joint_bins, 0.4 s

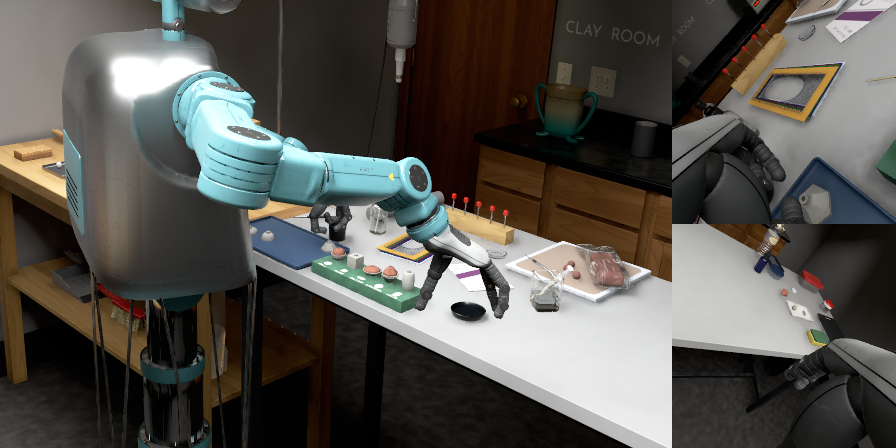R joints 77 108 -92 127 53 -52 58, 323 -504 222, 0 1 -100, 91 -42 0, 96, tips 15 -12 123, 21 106 124, 4 106 125. L joints 40 51 -71 107 18 -63 74, 444 253 44, 0 0 -100, -99 -13 0, 10, tips 18 -29 107, 18 -64 108, 6 -43 74. Torso joints 570. Base. Camera -394 -1588 829, 39 85 -35, 91 -41 4

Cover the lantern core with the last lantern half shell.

128 128 128 128 128 128 128 255 128 128 128 128 128 128 128 128 128 123 123 127 118 121 136 130 23 128 127 128 129 129 128 128 128 125 128 128 128 128
